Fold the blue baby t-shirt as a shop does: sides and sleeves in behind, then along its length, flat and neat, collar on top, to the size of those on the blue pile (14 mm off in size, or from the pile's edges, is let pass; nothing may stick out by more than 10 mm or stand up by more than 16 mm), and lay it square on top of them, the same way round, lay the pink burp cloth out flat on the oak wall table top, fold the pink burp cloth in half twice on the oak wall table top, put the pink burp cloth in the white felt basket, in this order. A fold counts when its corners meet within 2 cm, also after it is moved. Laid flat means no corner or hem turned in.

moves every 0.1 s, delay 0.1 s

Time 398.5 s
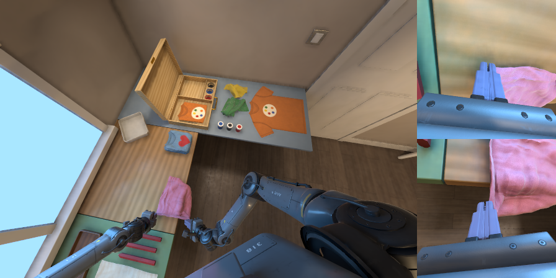C567 R468735219439576523503473596002e549644261 L421735228504598520517479596002e382604187 E475567

hold
hold
hold
hold
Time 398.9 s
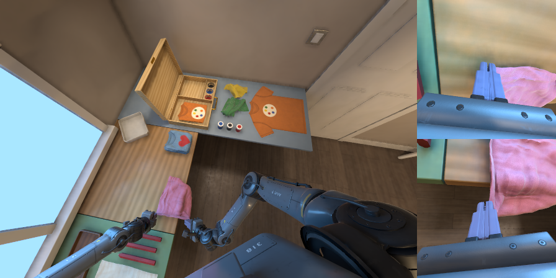C567 R468735219439576523503473596002e549644261 L421735228504598520517479596002e382604187 E475567

hold
hold
R499502500
R499505501
R499506500
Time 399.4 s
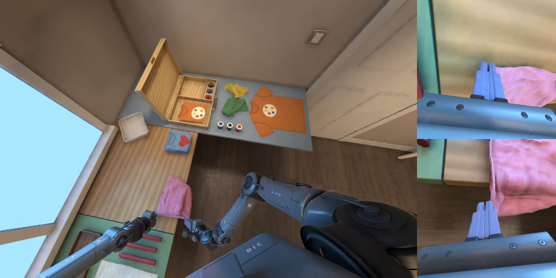C567 R468736219439576523503473596002e549644261 L421735228504598520517479596002e382604187 E475567

R498506500
R498505500
R499504500500499500510 L500500500
R500504501500500500509
